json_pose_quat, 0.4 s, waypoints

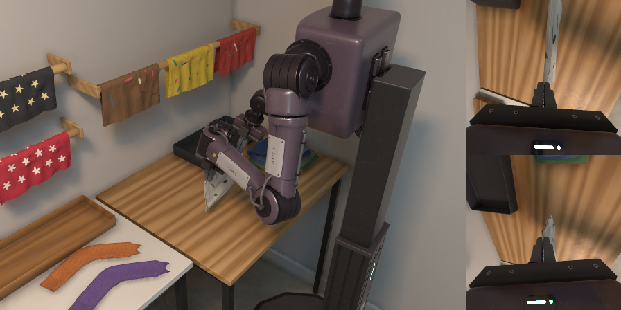R 397 -87 974, 27 15 -95, -96 -5 -28, 2. L 384 115 973, 28 -10 -96, -96 -5 -27, 2. Base. Camera -330 1049 1822, 47 -70 -54, -82 -57 3
{"right": {"position": [0.397, -0.087, 0.974], "rotation": [0.151, -0.722, 0.674, -0.048], "gripper": 0.002}, "left": {"position": [0.384, 0.115, 0.973], "rotation": [0.061, -0.711, 0.687, -0.136], "gripper": 0.002}, "base": [0.000, 0.000, 0.000]}

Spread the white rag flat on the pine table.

{"right": {"position": [0.381, -0.087, 0.985], "rotation": [0.161, -0.719, 0.674, -0.056], "gripper": 0.000}, "left": {"position": [0.370, 0.114, 0.984], "rotation": [0.075, -0.709, 0.686, -0.144], "gripper": 0.000}}
